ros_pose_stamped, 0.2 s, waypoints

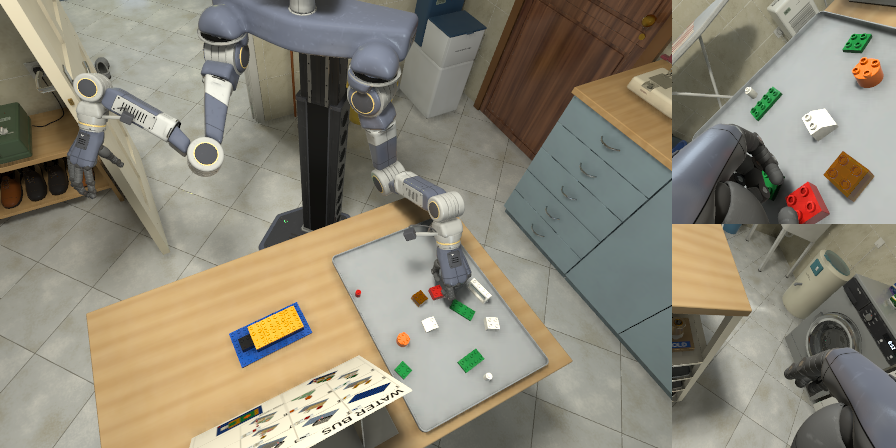R 471 -400 1041, 0 0 -100, 100 0 0, 96, tips 15 -12 123, 21 106 124, 4 106 125, -13 107 122, -28 104 102. L 371 536 908, 0 1 -100, -79 -62 -1, 11, tips 17 -28 106, 17 -66 108, 6 -43 74, -10 -40 66, -21 -39 60. Base. Camera 912 404 1845, -55 -18 -82, -36 93 4
right_pose: {position: {x: 0.4705, y: -0.3996, z: 1.0413}, orientation: {x: -0.707, y: -0.707, z: 0.002, w: 0.000}}
right_gripper: {position: 0.0960}
right_thumb: {thumb_x: 0.0150, thumb_y: -0.0120, thumb_z: 0.1231}
right_index: {index_x: 0.0211, index_y: 0.1056, index_z: 0.1242}
right_middle: {middle_x: 0.0040, middle_y: 0.1063, middle_z: 0.1253}
right_ring: {ring_x: -0.0125, ring_y: 0.1067, ring_z: 0.1216}
right_little: {little_x: -0.0281, little_y: 0.1044, little_z: 0.1022}
left_pose: {position: {x: 0.3707, y: 0.5364, z: 0.9077}, orientation: {x: -0.900, y: 0.437, z: 0.002, w: 0.006}}
left_gripper: {position: 0.0112}
left_thumb: {thumb_x: 0.0171, thumb_y: -0.0284, thumb_z: 0.1063}
left_index: {index_x: 0.0173, index_y: -0.0659, index_z: 0.1078}
left_middle: {middle_x: 0.0061, middle_y: -0.0433, middle_z: 0.0742}
left_ring: {ring_x: -0.0096, ring_y: -0.0398, ring_z: 0.0659}
left_little: {little_x: -0.0214, little_y: -0.0392, little_z: 0.0598}
base: {forward: 0.0000, left: 0.0000, turn_left: 0.000}

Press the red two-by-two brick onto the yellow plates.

right_pose: {position: {x: 0.4706, y: -0.3996, z: 1.0413}, orientation: {x: -0.707, y: -0.707, z: 0.001, w: 0.001}}
left_pose: {position: {x: 0.3705, y: 0.5366, z: 0.9058}, orientation: {x: -0.900, y: 0.437, z: 0.002, w: 0.006}}
left_thumb: {thumb_x: 0.0174, thumb_y: -0.0282, thumb_z: 0.1071}
left_index: {index_x: 0.0177, index_y: -0.0658, index_z: 0.1072}
left_middle: {middle_x: 0.0060, middle_y: -0.0433, middle_z: 0.0743}
left_ring: {ring_x: -0.0097, ring_y: -0.0398, ring_z: 0.0660}
left_little: {little_x: -0.0212, little_y: -0.0392, little_z: 0.0599}
base: {forward: 0.0000, left: 0.0001, turn_left: 0.000}
